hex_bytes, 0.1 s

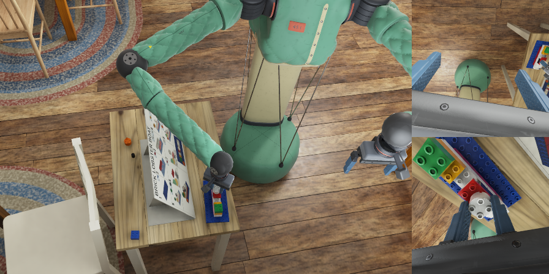R 109 1376 654, 0 100 0, -90 0 43, 30. L 519 943 518, 0 100 0, -100 0 3, 110. Base. Camera 1467, 4 84 55, 100 -5 0

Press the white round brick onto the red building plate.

8058008058008008009AF807802804800800800000800800800
